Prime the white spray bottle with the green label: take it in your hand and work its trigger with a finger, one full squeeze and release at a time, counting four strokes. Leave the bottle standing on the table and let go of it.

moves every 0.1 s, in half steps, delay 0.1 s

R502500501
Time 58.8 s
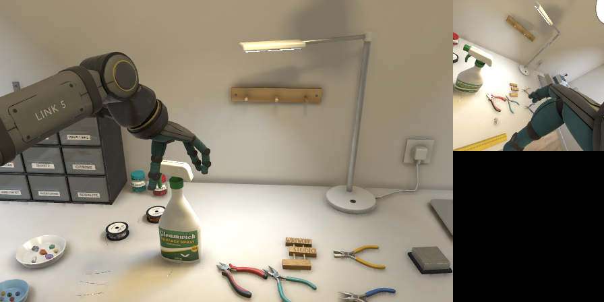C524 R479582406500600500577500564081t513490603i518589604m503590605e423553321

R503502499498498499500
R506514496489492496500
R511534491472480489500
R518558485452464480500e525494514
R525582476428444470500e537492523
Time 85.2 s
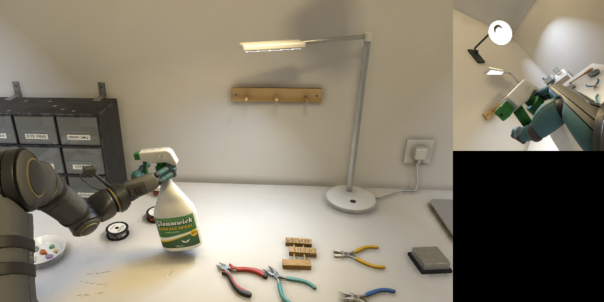C524 R458610472523492597596484476048t513511604i515576605m503568605e424568375

hold
Rt503528489i502472493m500485496
Rt502525491
hold
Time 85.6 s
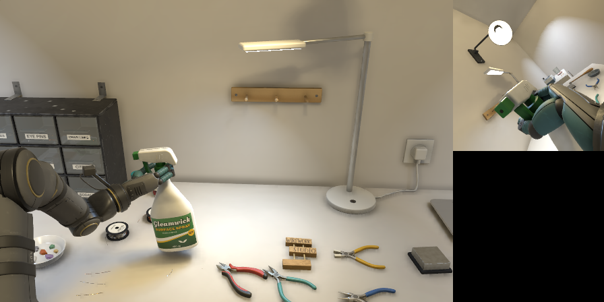C524 R458610472523492597596484476023t513527601i516567605m503558603e424568375

Rt503515494i500484495m500493499
Rt502512496m500494499
Rt502511497
Rt501510497i500485496m501495498
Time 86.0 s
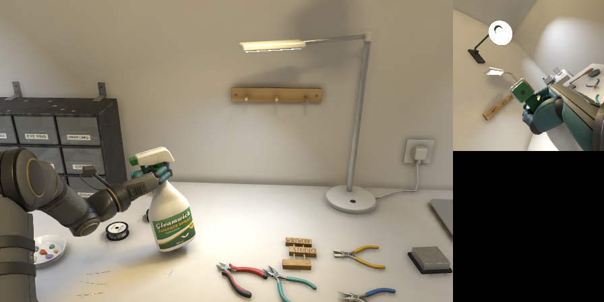C524 R458610473523492597596484476000t514541597i517556603m503548601e424568375

Rt501505498i500493499m501498499
Rt500501499i500500501m500501500
Rt500500499i500501500
Rt500499500m499501500
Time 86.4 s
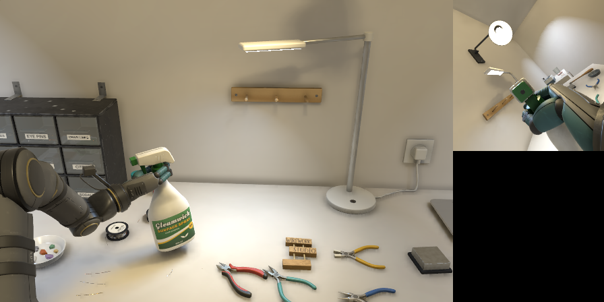C524 R458610472523492597596484476001t513539598i517558604m504549602e424568375

Ri501500500m500501500
Rt500496501i501502500m500504500
Rt500481505i502510502m500514502
Rt500469505i502518501m501523501
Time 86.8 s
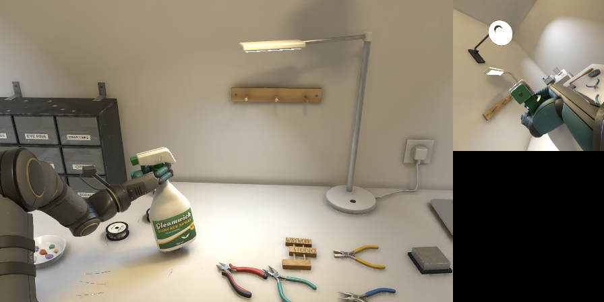C524 R458610472523492597596484476011t513535599i516563604m503553603e424568375

Rt501467503i503518501m501524501
Rt501473499i503514499m501511500
Rt500493500i504509499m500501501
Rt499505501m500496501
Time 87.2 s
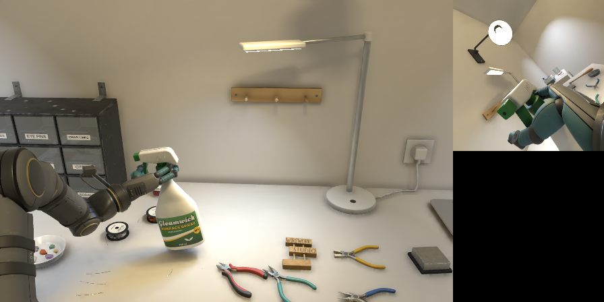C524 R458610472523492597596484476068t513499604i516582605m504577604e424568375

Ri505502500
Rt500506501i505499500
Rt500503500i505498500
Ri505497500
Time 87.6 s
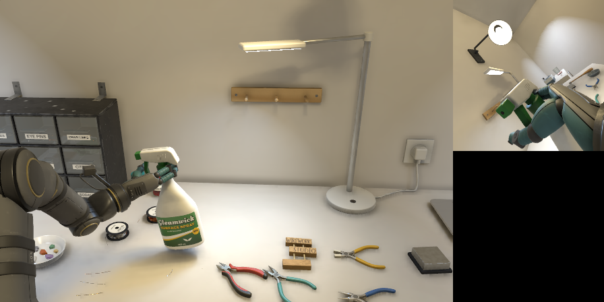C524 R458610472523492597596484476063t512504605i516585605m504574605e424568375

Ri505498500
Ri505498500
hold
Ri505499500
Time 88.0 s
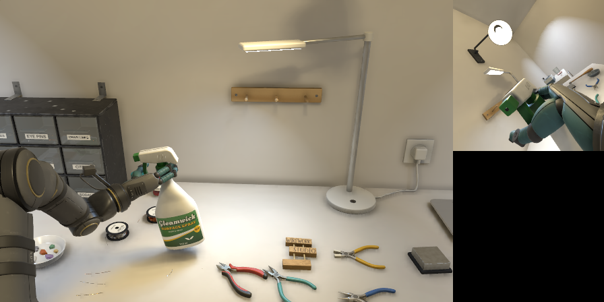C524 R458610472523492597596484476059t513505605i517580605m504574605e424568375

hold
hold
Ri503501501
hold
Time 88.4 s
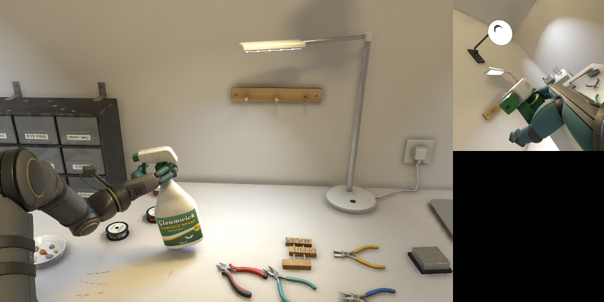C524 R458610472523492597596484476058t513505605i519578605m504574605e424568375

hold
hold
hold
Ri502502499
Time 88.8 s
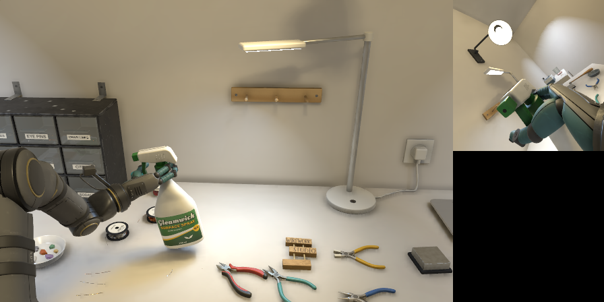C524 R458610472523492597596484476058t513505605i519578606m504574605e424568375

Rt500502500i500502500m500499500
R501502498t500507500i500499500m500498500
R501510498i500498500m500498500
R501520498t500506500i501497500m500497500
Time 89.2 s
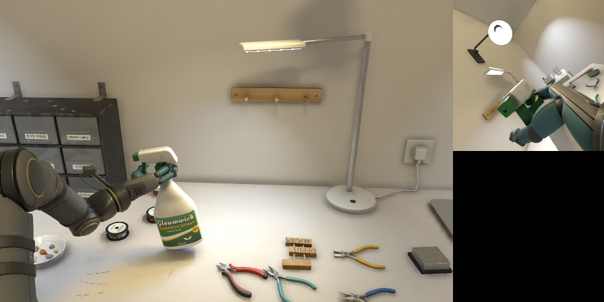C524 R458610472523492597596484476056t513507605i516578606m504573605e424568375

R503526499i502497500m500497500
R503528499t500503500
R503528499t500501500i503499500
R504522499
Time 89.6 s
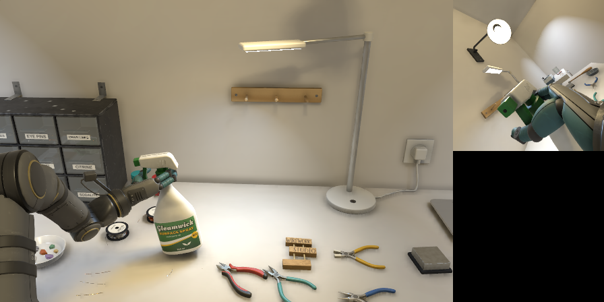C524 R458614472523492597596484476051t512510604i515576605m503570605e423570377

R507516498499500502500t501500500i503500500
R517508499498500506500t500499500
R528506499498500514500m500501500
R538504500498500518500
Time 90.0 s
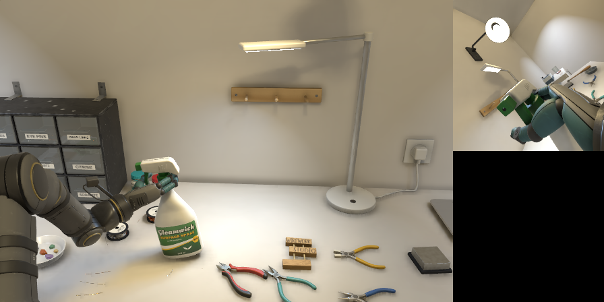C524 R459617472523492597596485476051t513509604i517577605m503569605e423572378

R544504502499500523500
R544508502497500522500
R540512500498500520500
R530516499499500516500
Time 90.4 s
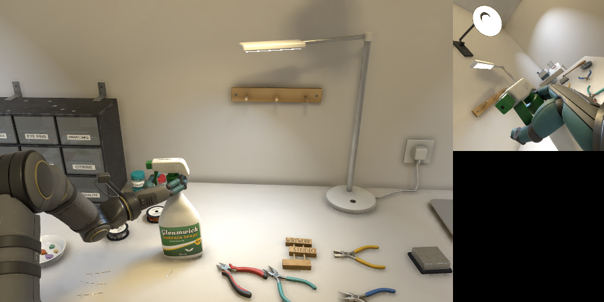C524 R465618473524495597597495476052t512509604i518577605m503570605e426570377

R519518500t500496500i500495500m500503500
R510514501
Ri499495500
Ri499497500
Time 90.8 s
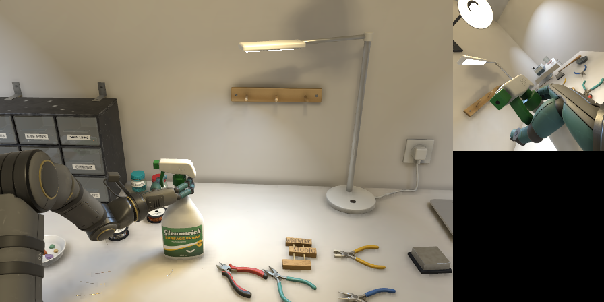C524 R469620473524498597597501476054t512506604i518574605m503572605e427570377

hold
hold
R503500499t500497500i500502501m500504500
R503502497502500501500t500491500i500509501m500509500
R503502497504500499500t501486499i500514500m500514500
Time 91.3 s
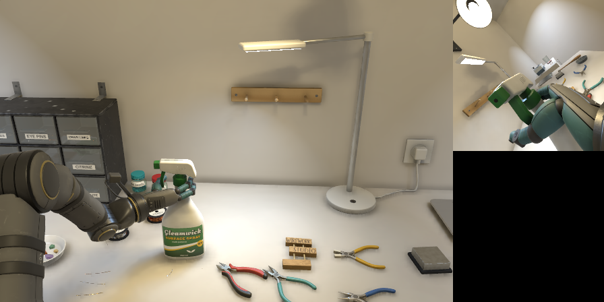C524 R469621473524498597597501476059t512504605i517575606m503575605e427570378

R503502497506500500500t501487499i500514498m500513500
R501502496506500500500i500512496
R501502492506500500500i500508496
R499500483i500505497
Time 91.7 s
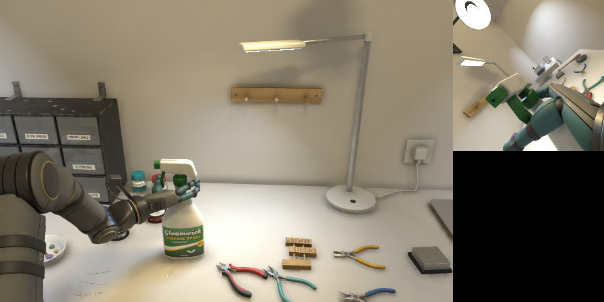C524 R469621473524495597597502476081t513490603i518591603m503589606e427571378

R497498472i500502499
R493498456i500499501
R486498439i500498501
R481498418
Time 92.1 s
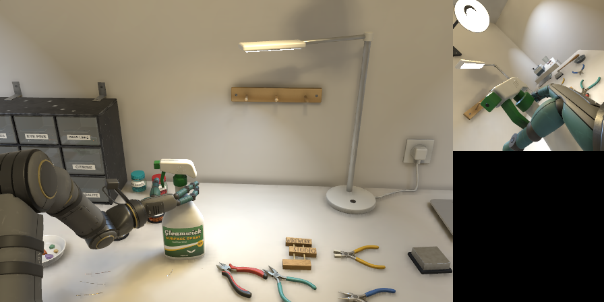C524 R468621469524494597597502476081t513489603i517590604m503590606e427570377

R476498400
R475494384
R473488377
R475480384
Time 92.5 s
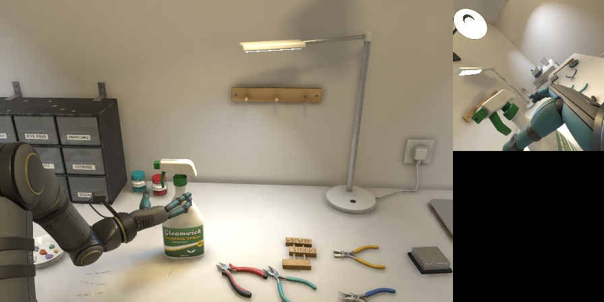C524 R464621454523494597597502477081t513489603i517590604m503590606e426564370

R477478398
R484480421
R490484442
R495490465
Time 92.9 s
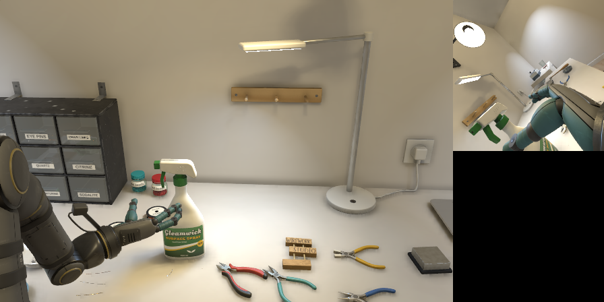C524 R461618439523494597597502477081t513489603i517589604m503590606e427557360

hold
hold
hold
hold
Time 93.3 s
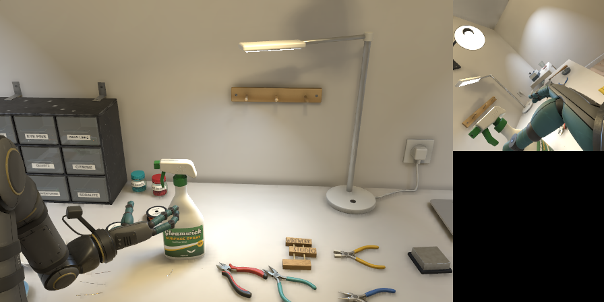C524 R460617436524494597597502477081t513489603i517589604m503590606e428556356

hold
hold
R502500501
hold
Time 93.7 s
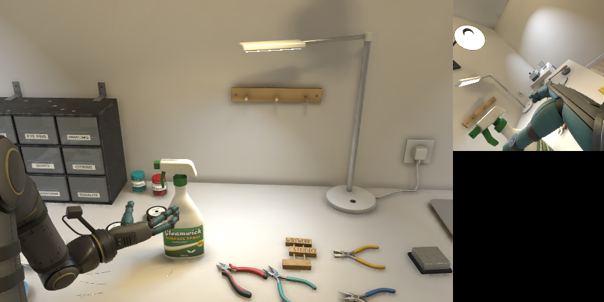C524 R460617436524493597597502476081t513489603i517589604m503590606e428556356

hold
R502498501
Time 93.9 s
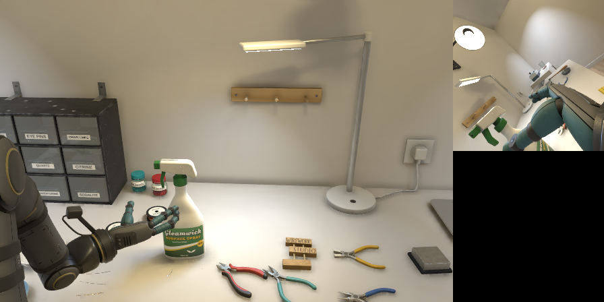C524 R460617436524493597597502476081t513489603i517589604m503590606e428556356

hold
hold
hold
hold
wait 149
done
